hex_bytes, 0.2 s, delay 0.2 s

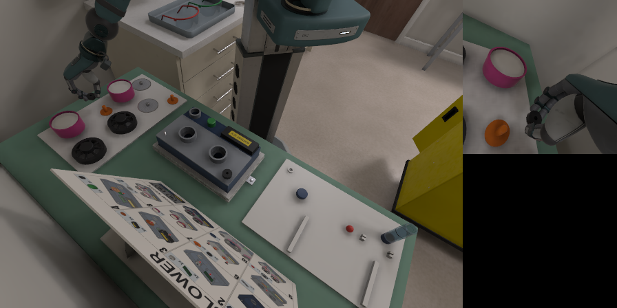R -427 505 572, 0 100 0, -97 0 -23, 17, tips 15 29 124, 24 62 126, 7 61 125. Base. Camera 563, 5 81 58, 100 -6 0

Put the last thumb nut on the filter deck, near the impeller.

96668F76280E809776F85800800800800800800800800800800800800
